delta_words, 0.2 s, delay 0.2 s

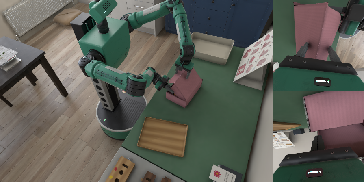R 142 1031 818, 74 35 -58, 62 -1 78, 2. L 213 962 907, -7 100 4, -78 -8 62, 71. Base. Camera 1135, -8 77 63, 99 11 0

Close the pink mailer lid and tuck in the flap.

R up 1 tipaway 0 close 2 L right 8 down 11 near 5 tipnear 9 tipright 12 close 22 B500500500
